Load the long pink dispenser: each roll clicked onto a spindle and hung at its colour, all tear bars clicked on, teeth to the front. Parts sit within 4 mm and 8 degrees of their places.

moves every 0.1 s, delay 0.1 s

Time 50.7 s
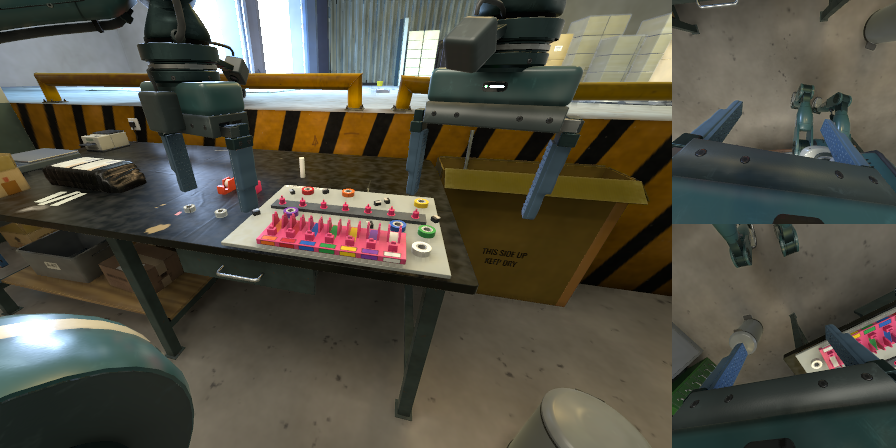C530 R539527315500600501414500552110e576487251 L464530324500600501585501448110e402493286 E531530

hold
B501501501
B503503502
B506507504
B510511506
B513515508
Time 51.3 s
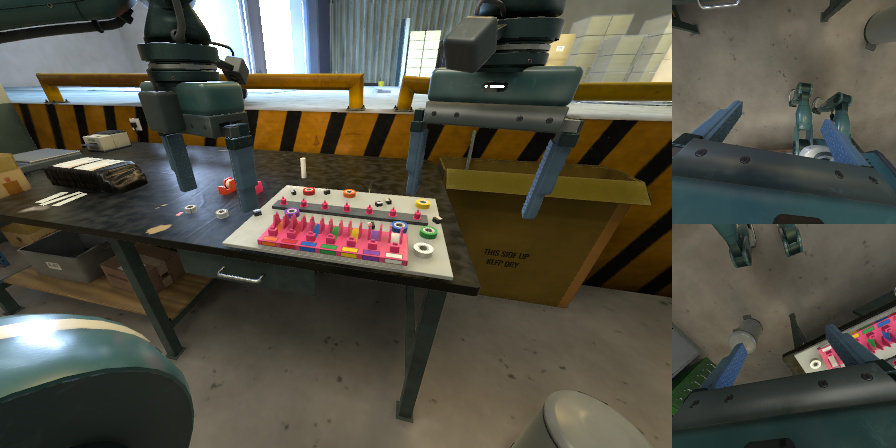C530 R539527315500600501414499552110e576487252 L464529324500600501585501448110e401493287 E531530

B516518510
B519521512
B521524514
B524526515
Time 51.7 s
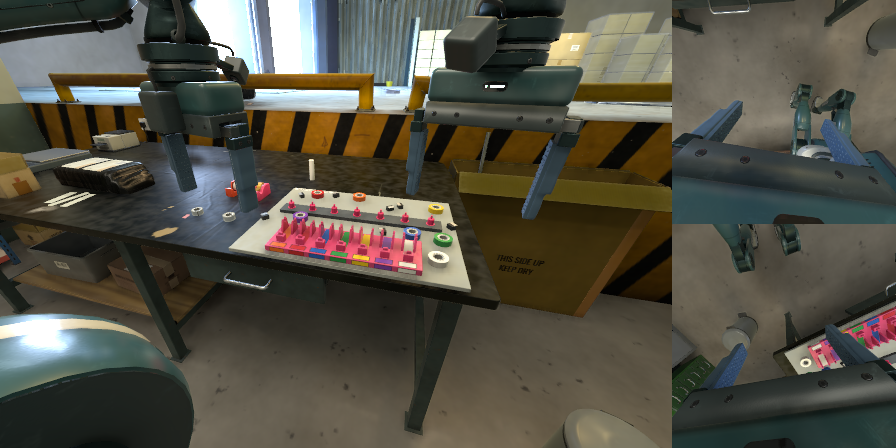C530 R539527315500600501414499552110e576487253 L464530324500600501585501448110e401493288 E531530

B526529517
B528532518
B530534519
B532537521
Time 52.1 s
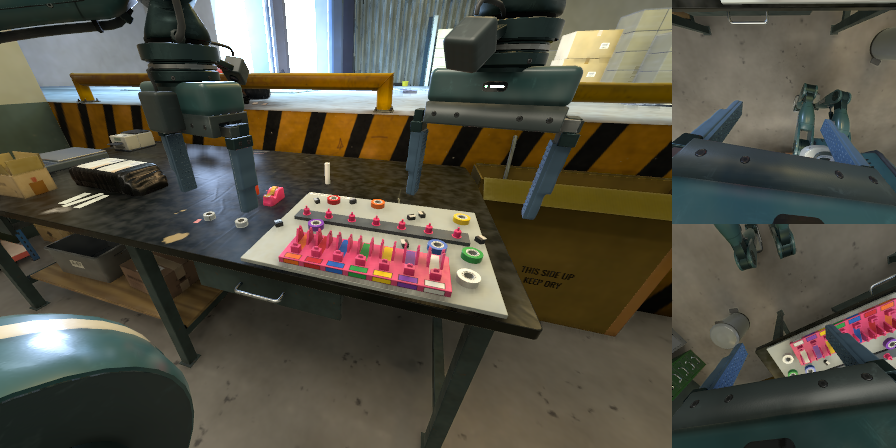C530 R539527315500600501414499552110e576487254 L464530324500600501585501448110e400493288 E531530

B534538522
B535540523
B535540523
B535541523
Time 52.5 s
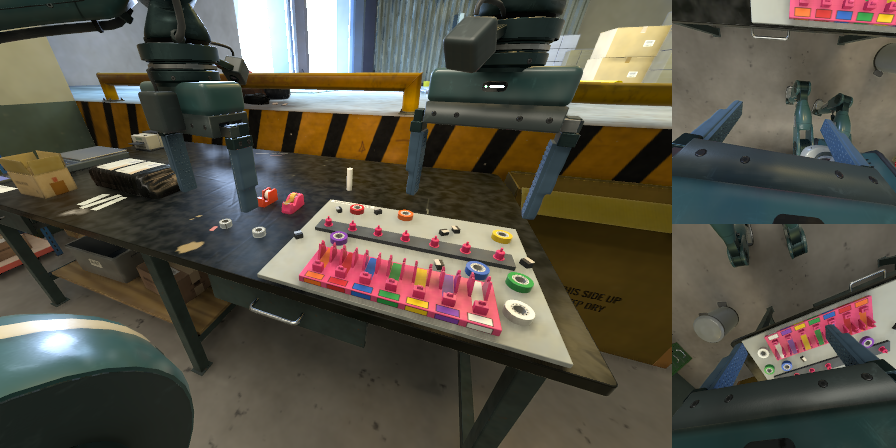C530 R539527315500600501414500552110e575487254 L464530324500600501585501448110e400493288 E531530

B536541523
B536541523
B536541523
B536541524
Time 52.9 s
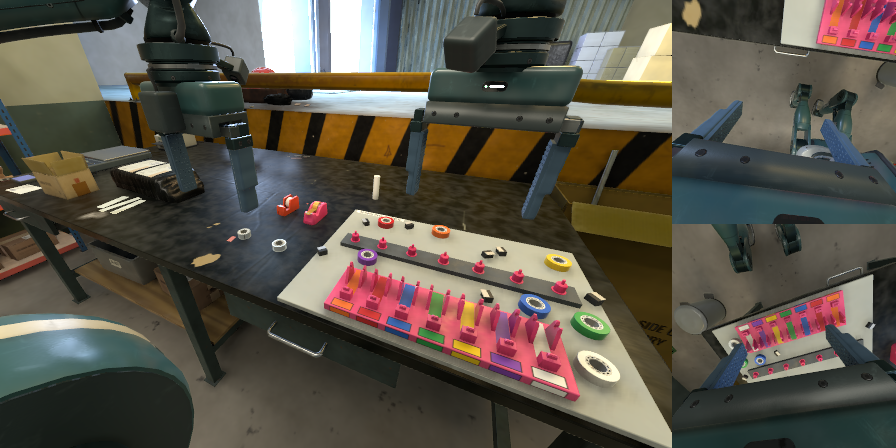C530 R539527315500600501414499552110e575487255 L464530324500600501585501448110e400493289 E531530

B535539523
B533538522
B532537521
B531535520
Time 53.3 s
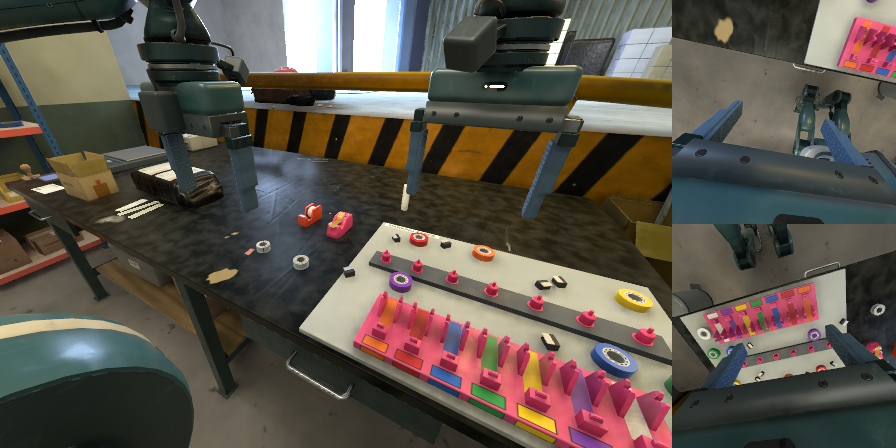C530 R539527315500600501414499552110e575487254 L464530324500600501585501448110e400493288 E531530

B529533519
B527531517
B525528516
B522524514
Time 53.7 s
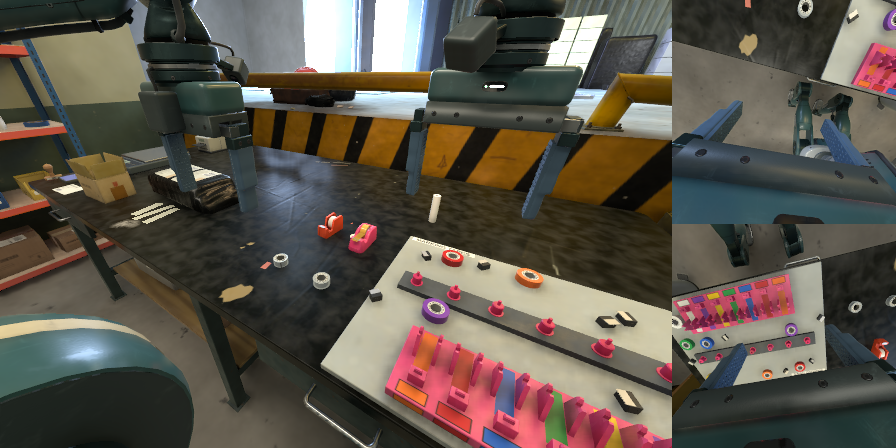C530 R539527315500600501414500552110e576487253 L464530324500600501585500448110e401493288 E531530

B519522513
B517519511
B514515508
B511511506
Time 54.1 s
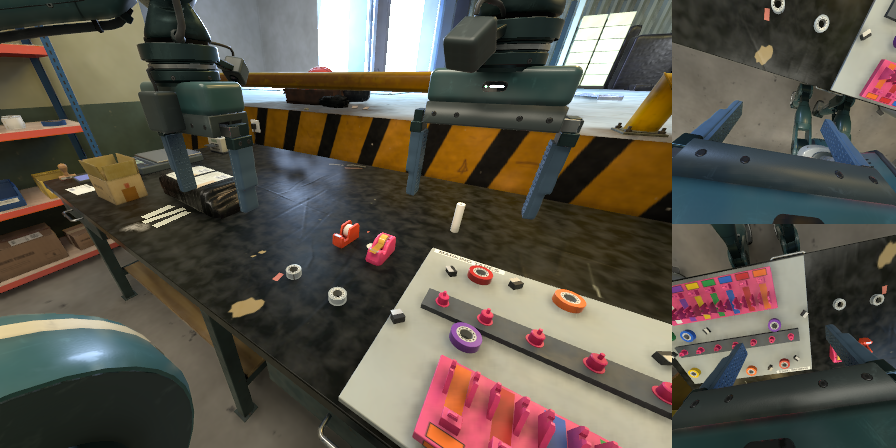C530 R539527315500600501414500552110e576487252 L464530324500600501585500448110e401493287 E531530

B507508505
B504505503
hold
hold
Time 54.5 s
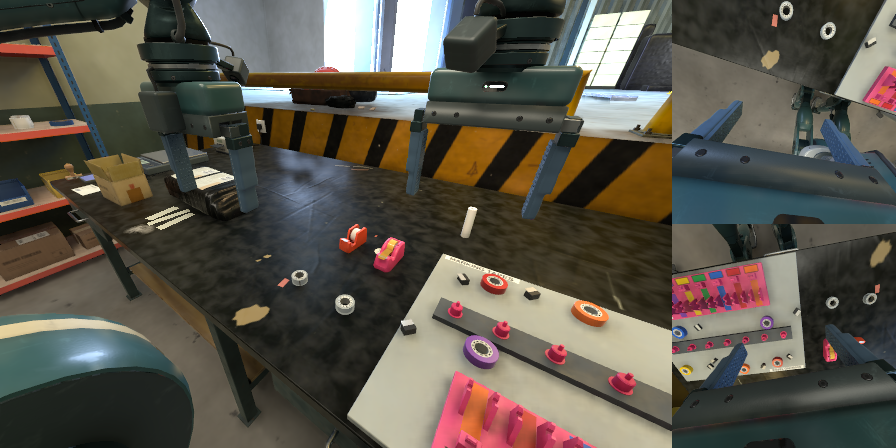C530 R539527315500600501414500552110e577487251 L464530324500600501585500448110e402493286 E531530

hold
hold
hold
E494502
E473508
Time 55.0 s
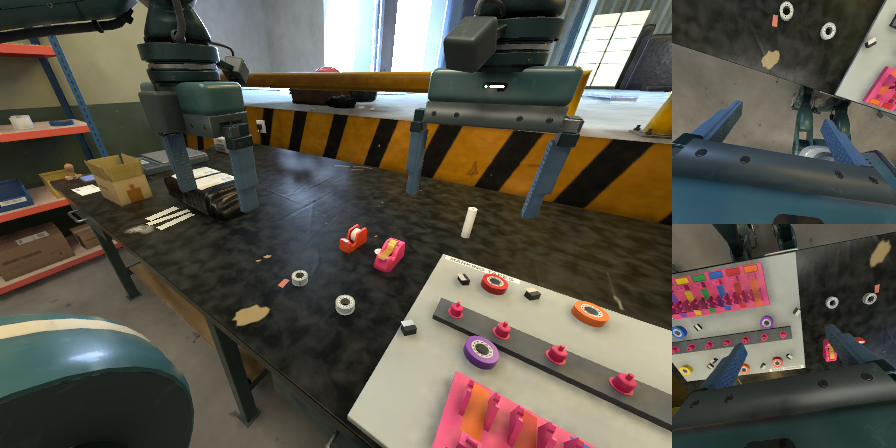C530 R539527315500600501414500552110e576487251 L464530324500600501585501448110e401493286 E531530

E441517
E407526
E380534
E365538
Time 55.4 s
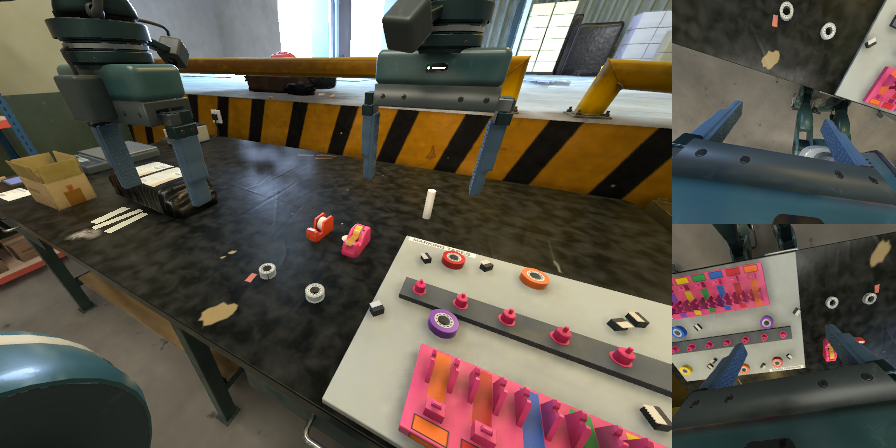C534 R515525322500600501404500529110e568485269 L441528312500600501596501471110e389492260 E517534

E365538
E381534
E411525
hold
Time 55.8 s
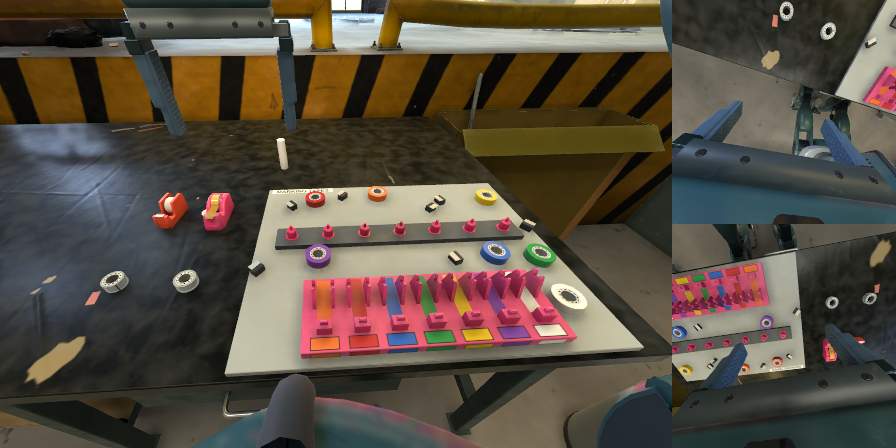C544 R460522314499600500404500471110e533481300 L403524265499600500596501529110e390488193 E483543

hold
hold
hold
hold
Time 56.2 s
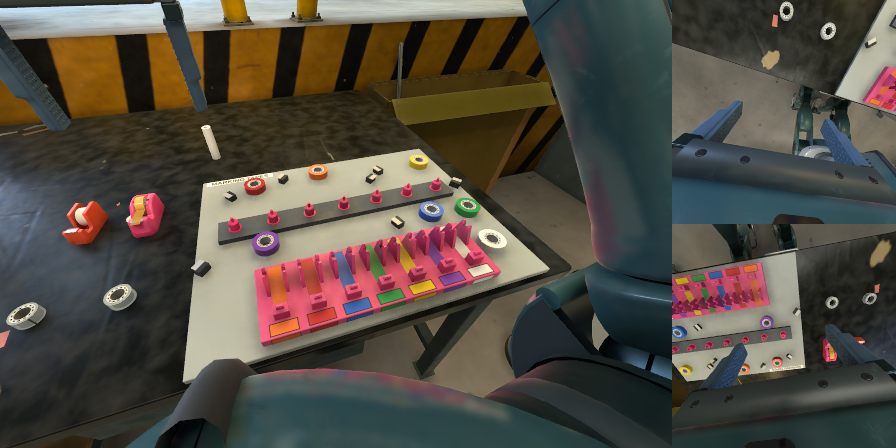C545 R453521311499600500407500463110e526481303 L400523257499600500593501537110e393487184 E478545

hold
hold
R501501503501495499460
R503502507503489498460
R507509516506480497460
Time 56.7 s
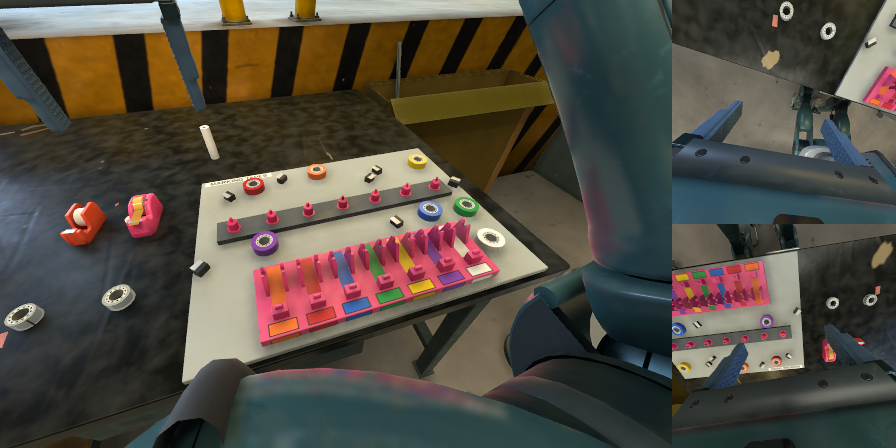C545 R454522313501600503412502453094e526481303 L400523257499600500593501537110e393487184 E478545

R511516525508473495468
R515523535508469493500e509509513
R517528542508468491500e511511515
R519531545508469491500e512513517
